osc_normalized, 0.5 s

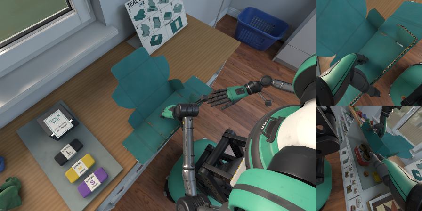R 219 -243 766, 15 17 -97, 62 75 23, 29, tips 56 104 74, 26 143 97, 5 154 102, -17 145 97, -40 123 85. L 356 24 814, -28 7 -96, -92 25 29, 96, tips 15 11 123, 21 -106 124, 4 -106 125, -13 -107 122, -28 -105 102. Base. Camera 248 317 1545, 27 -37 -89, -77 -64 3

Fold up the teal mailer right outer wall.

[-0.024, 0.013, -0.029, 0.013, -0.008, -0.013, 0.40, 0.000, 0.000, 0.000, 0.000, 0.000, 0.000, 0.000, 0.000, 0.000, 0.000, 0.000, 0.000, 0.000, 0.000, 0.000, 0.000, 0.000, 0.000, 0.000, 0.000, 0.000, -1.00, 0.000, 0.000, 0.000, 0.000, 0.000, 0.000, 0.000, -0.007, -0.001, 0.000, 0.000, 0.000, 0.000, 0.000, 0.000, 0.000, 0.000, 0.000]
